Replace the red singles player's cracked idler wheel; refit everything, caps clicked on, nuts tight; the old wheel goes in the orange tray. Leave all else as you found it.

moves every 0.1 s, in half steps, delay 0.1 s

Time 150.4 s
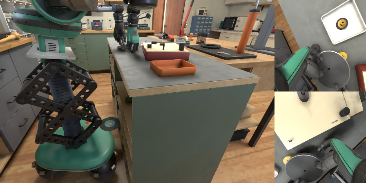C528 R490540484467571562534570438037t515519625i524572625m506572625r490540566l479539559e505481387 L477538510531572438532431435031t515478624i523433625m506432624r490460566l478461559e398484565

R509506492492500498500t501512498 L499512503i502476502m502481504
R510504490488500493500 L499508506501500502500i503476501
R509504489486500493500t501513498 L497510509505500504500i503476501m501481503
R509502489483500492500 L495514513510500508500i503477500
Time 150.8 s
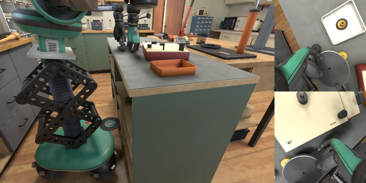C528 R491540483469575558536566434037t515520625i524572625m506572625r490540566l479539559e506480388 L477537510531573439532432434035t515478624i523428625m507428626r490460566l478461559e397484565

R508490490486500493500t501513498e501478516 L495514513514500510500
R507472493489500495500 L495510513516500509500i503480500m500486502e515490497
R505448497t502514497 L497484509512500507500i502483500m500490502
R504426499t502511498 L498448504505500504500i502488500m500494501
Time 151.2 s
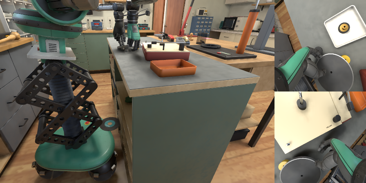C528 R492536481472581552539559429030t515526624i524572625m506572625r490540566l479539559e506477390 L475538513526580447535441428048t515478624i525414626m507417627r490460566l478461559e400483565

R500418500497500499500t500497500 L500416500i499512500m500508499
R498420501t499491502 L499404498i498518500m499513498
R498430501t499490502 L499412498501500502500i498516499m499512498
R501444502 L500428500e508468494
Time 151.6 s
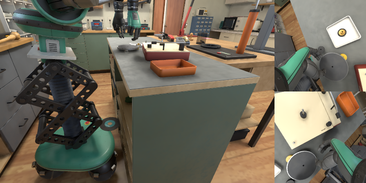C528 R492520481473581551539558428030t515526624i524572625m506572625r490540566l479539559e505470391 L475521513526581448536442427040t515478624i524423626m506424627r490460566l478461559e401477564

R501462502 L502448499e507476495
R500476500499500498500 L502466499i500501500e505486497
R500488500t500499500 L500482500e503494498
R500494500500500500500 Le497492499
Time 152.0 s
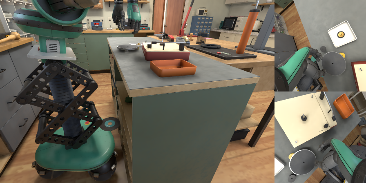C528 R493513481473582551539557428034t515523624i524572625m506572625r490540566l479539559e504467391 L475511513525582448536442427035t515478624i524428625m506428626r490460566l478461559e402472563

hold
R500500500
hold
hold
hold
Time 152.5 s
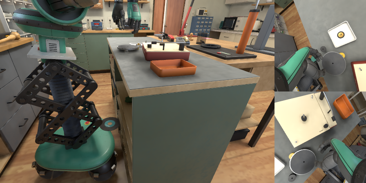C528 R493513481473582551539557428035t515522624i524572625m506572625r490540566l479539559e504466391 L475511513525582448536442427035t515478624i524428625m506428626r490460566l478461559e402471563

L500502500
hold
hold
hold
L488500511503514501500
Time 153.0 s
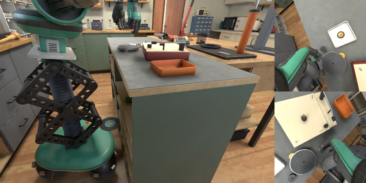C528 R493513481473582551539557428035t515522624i524572625m506572625r490540566l479539559e504466391 L475511514525582448536442427035t515478624i524428625m506428626r490460566l478461559e402471563

L474500522506528501500
L462500536507544503500
L451500545508554502500
L443500551510564500500
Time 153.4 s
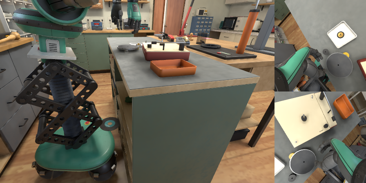C528 R493513481473582551539557428035t515522624i524572625m506572625r490540566l479539559e504466391 L468511520509584447514446417035t515478624i524428625m506428626r490460566l478461559e394473565

L440500553510568500500
L438500554512570499500
L438500554511570498500
L437500553511570498500
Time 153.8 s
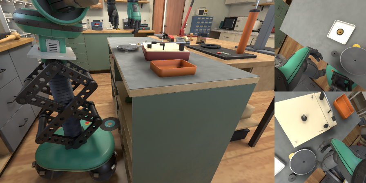C528 R493513481473582551539558428035t515522624i524572625m506572625r490540566l479539559e504467391 L456512531488588454477453415035t515478624i524428625m506428626r490460566l478461559e382475567

L436500551511570495500
L434500552510572493500
L434500552509572492500
L434500552507570493500
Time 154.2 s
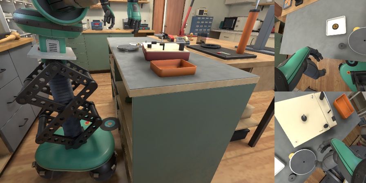C528 R493513481473582551539558428035t515522624i524572625m506572625r490540566l479539559e504467391 L442512543472592471436460434035t515478624i524428625m506428626r490460566l478461559e362478565

L435500550506568491500
L441500545506562491500e421516459
L451500538504552492500e439518464
L468500527501536494500
